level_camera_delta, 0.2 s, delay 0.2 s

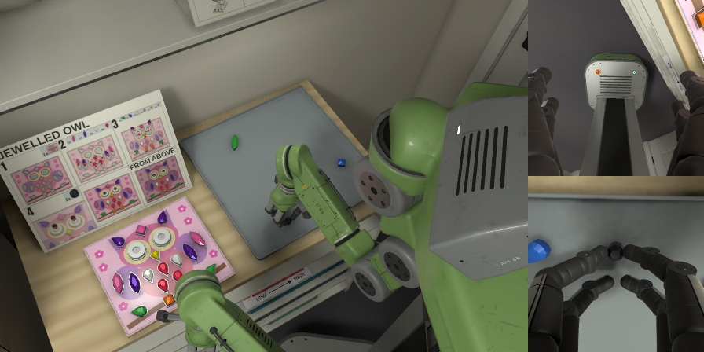R 118 1193 644, 0 100 0, -82 0 -58, 14, tips 18 -15 147, 18 15 147, -18 12 145, -18 -10 145. L -67 1089 287, 0 100 0, 11 0 99, 126, tips 18 74 147, 18 -74 147, -18 -74 147, -18 74 147. Base. Camera 1224, 4 84 54, 100 -5 0

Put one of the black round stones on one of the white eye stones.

R462475523500492500486t500504499i500494498m500499500r500501500 L500500500 B500500500
